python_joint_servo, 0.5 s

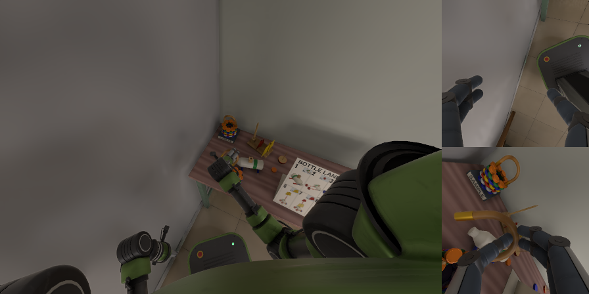R joints -25 -10 116 -21 -85 80, 504 -200 1063, 64 -66 -40, 5 -49 87, 6, tips 0 -12 145, 12 11 146, -12 11 147. L joints 4 -44 133 20 -101 57, 194 222 960, 17 23 -96, -49 -82 -29, 100, tips 0 59 145, 12 -58 147, -12 -58 146. Torso joints 790. Base. Camera 99 -19 1783, 53 -15 -83, -27 -96 0
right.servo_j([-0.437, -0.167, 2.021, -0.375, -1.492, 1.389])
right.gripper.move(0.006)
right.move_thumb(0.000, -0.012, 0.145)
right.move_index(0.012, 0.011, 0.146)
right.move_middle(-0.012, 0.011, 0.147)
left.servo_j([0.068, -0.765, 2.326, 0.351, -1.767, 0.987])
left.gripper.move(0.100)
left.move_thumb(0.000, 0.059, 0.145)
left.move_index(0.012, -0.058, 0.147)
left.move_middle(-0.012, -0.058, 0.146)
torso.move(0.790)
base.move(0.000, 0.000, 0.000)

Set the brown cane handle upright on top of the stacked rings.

right.servo_j([-0.667, -0.191, 1.849, -0.770, -1.532, 1.477])
right.gripper.move(0.000)
right.move_thumb(0.000, -0.003, 0.141)
right.move_index(0.012, 0.004, 0.144)
right.move_middle(-0.012, 0.003, 0.144)
left.move_index(0.012, -0.059, 0.146)
